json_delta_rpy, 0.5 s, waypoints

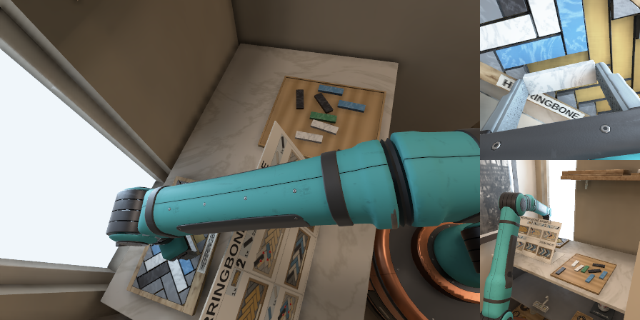R 864 146 59, 0 0 -100, 65 -76 0, 80. Base. Camera 623 198 649, 22 -43 -88, -97 -21 -14

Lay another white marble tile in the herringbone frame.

{"arm": {"position": {"x": 0.7, "y": 3.9, "z": -9.2}, "rotation": {"roll": 0.1, "pitch": -0.1, "yaw": -0.1}, "grip": 0.64}}
